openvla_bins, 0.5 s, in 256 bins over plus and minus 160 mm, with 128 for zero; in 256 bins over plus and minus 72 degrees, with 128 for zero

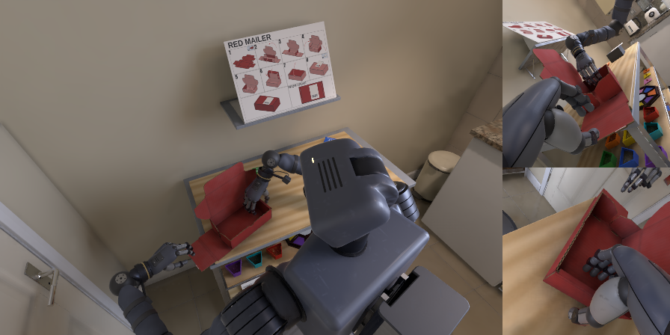R 37 165 1118, 15 67 73, -74 56 -37, 60, tips 15 10 125, 21 85 125, 4 84 126, -12 85 122, -28 87 109. L -231 327 957, 54 24 81, -53 84 10, 26, tips 15 -27 124, 24 -68 125, 6 -68 125, -10 -40 66, -21 -39 60. Base. Camera 940, -7 -73 -69

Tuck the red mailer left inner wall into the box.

127 138 133 129 129 127 160 128 128 128 128 128 128 128 128 128 128 128 128 128 128 128 130 139 139 129 129 127 74 128 130 129 128 128 128 128 128 128 128 128 128 128 128 128 128 128 128
